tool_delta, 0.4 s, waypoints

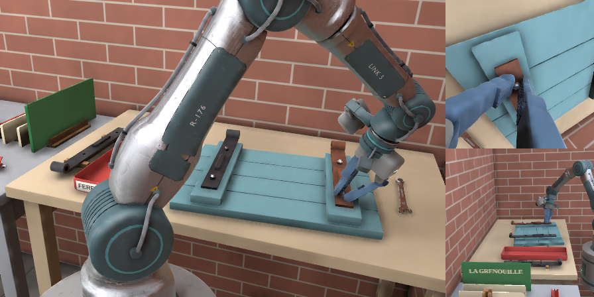R 287 461 826, -28 92 28, -63 -39 67, 11. Base. Camera 518, 2 41 91, 100 -4 0

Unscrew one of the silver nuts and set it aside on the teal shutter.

R502497504500536412499 B500500500
